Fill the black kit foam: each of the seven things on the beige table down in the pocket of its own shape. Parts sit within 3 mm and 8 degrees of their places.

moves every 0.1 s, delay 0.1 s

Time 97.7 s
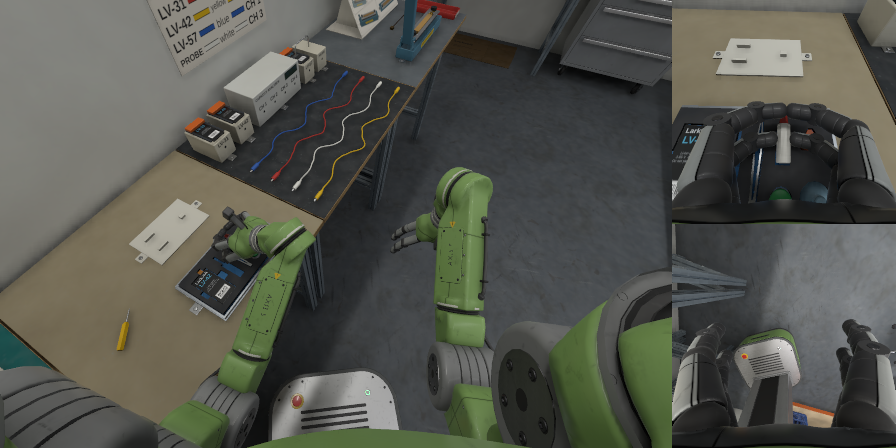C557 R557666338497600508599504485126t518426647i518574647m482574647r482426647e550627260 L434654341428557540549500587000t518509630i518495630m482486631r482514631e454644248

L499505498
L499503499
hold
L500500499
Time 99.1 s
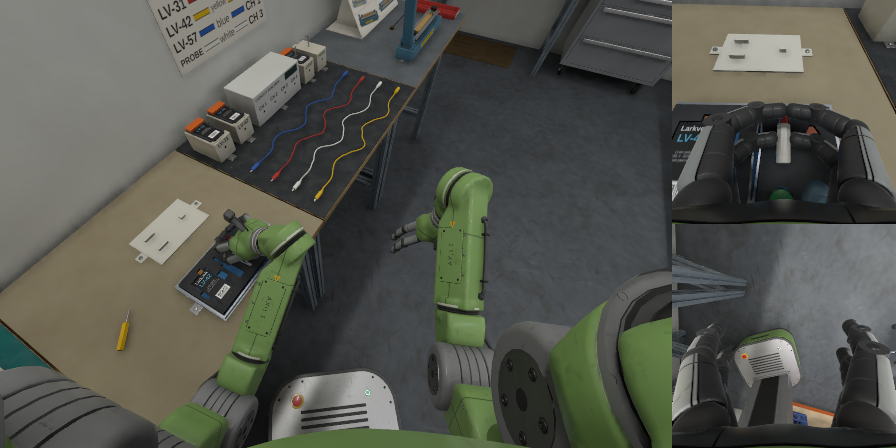C557 R557666338497600508599504485126t518426647i518574647m482574647r482426647e550627260 L435656341429557540549500587000t518509630i518495630m482486631r482514631e453644247

Lt500499500i500501499m500503499r500497499
Lt500504500i500495500m500500499r500500499
Lt500509501i500488501m500496500r500503500
Lt500510501i500486501m500495500r500504500
Lr500504500
Lt500502500i500495500
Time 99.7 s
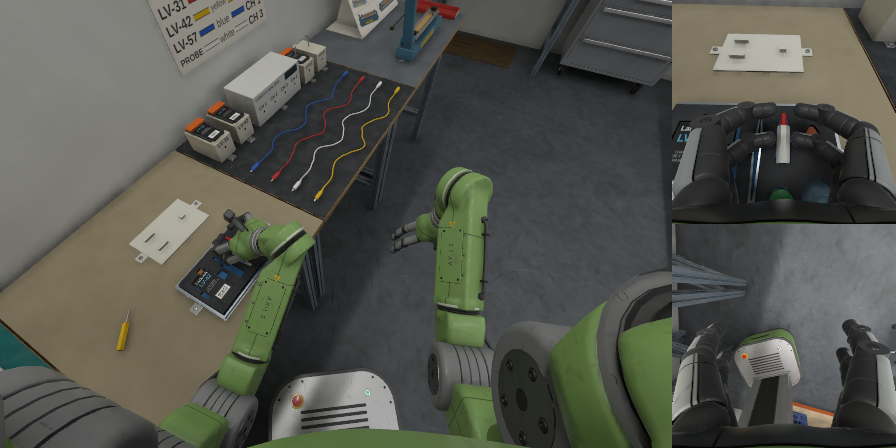C557 R557666338497600508599504485126t518426647i518574647m482574647r482426647e550627260 L435656341429557540549500587017t518518631i518484631m482483631r482517631e453644247

Lr500501500
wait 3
L500493499t500502500i500498500m500498500r500502500
L499486499500499499500
L494482499503495496500
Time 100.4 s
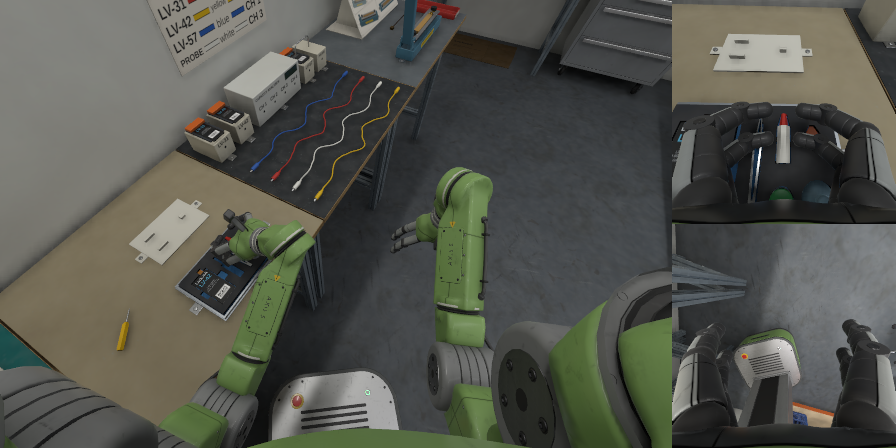C557 R557666338497600508599504485126t518426647i518574647m482574647r482426647e550627260 L435655341429557540549500587021t518519631i518481631m482481631r482519631e453644247

L487481500507490493500
L479484501511483489500
L474489501514478485500
L472493501516474483500
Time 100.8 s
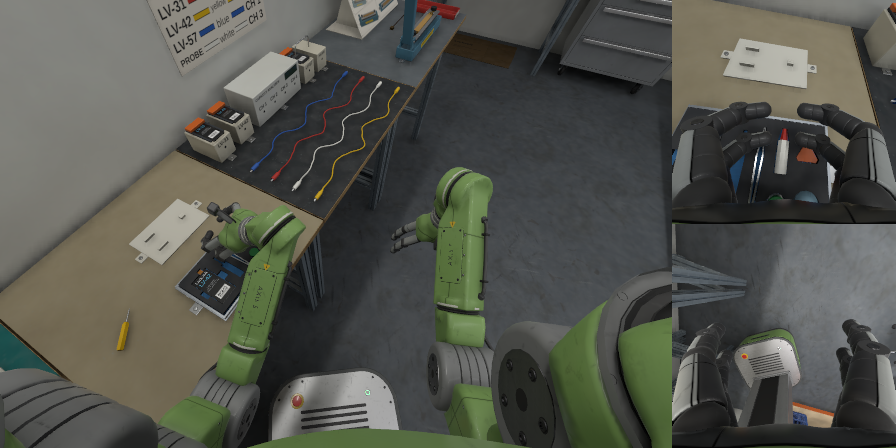C557 R557666338497600508599504485126t518426647i518574647m482574647r482426647e550627260 L430649341429561536536488592025t518520631i518479631m482479631r482520631e454643251

L473495500517472483500
L474496500518472483500
L476497500518472484500
L478499499518471484500
